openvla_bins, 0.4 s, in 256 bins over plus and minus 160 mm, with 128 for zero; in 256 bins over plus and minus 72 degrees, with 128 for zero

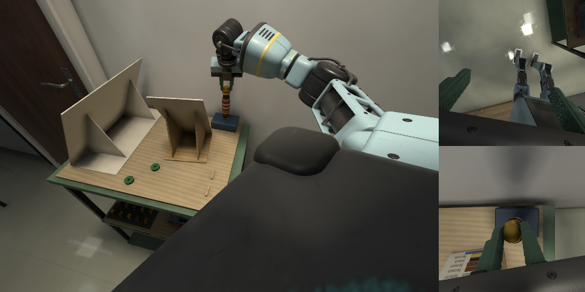R 28 -237 717, 2 41 91, 100 4 -3, 24. L -312 198 41, 0 70 71, 70 -51 50, 110. Base. Head -46 46. Camera 556, 0 -70 -71

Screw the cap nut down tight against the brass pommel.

128 128 128 128 191 192 34 128 128 128 128 128 128 255 128 128 128 128 128
